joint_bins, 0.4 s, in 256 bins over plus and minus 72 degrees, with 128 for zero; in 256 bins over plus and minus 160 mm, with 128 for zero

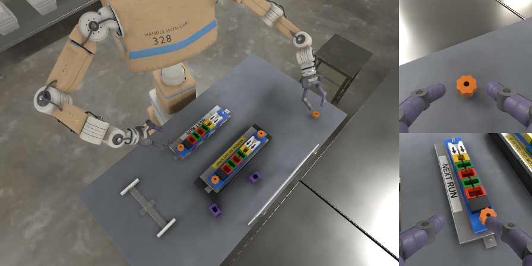R joints 44 57 -49 100 -65 18 126, 362 -204 125, 3 76 -64, 100 -4 0, 42, tips 0 -30 146, 0 29 147. L joints 11 48 -5 75 -35 -10 136, 527 494 60, 80 -14 -58, -17 -99 0, 44, tips 0 31 146, 0 -30 147. Torso joints 584. Base. Camera 862 -329 1062, -42 24 -88, 49 87 0

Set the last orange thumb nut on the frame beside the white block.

128 128 128 128 128 128 128 85 128 128 128 128 128 128 137 121 121 113 132 131 119 69 128 122 127 128 135 126 128 128 128 128
